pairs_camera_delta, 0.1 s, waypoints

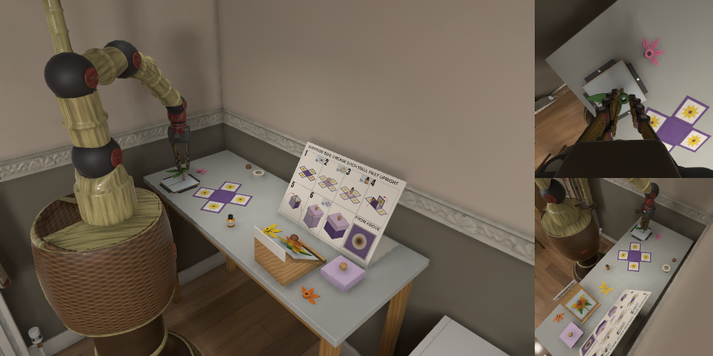R -373 -55 1616, 0 88 47, 98 -9 16, 20. Base. Camera 813, 1 -88 -48

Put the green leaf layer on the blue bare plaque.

position x=-3 y=+1 z=+2 rotation rx=+0.2 ry=-0.5 rz=+0.2 grip=-4 | base forward=+0 left=+1 turn_left=+0.0
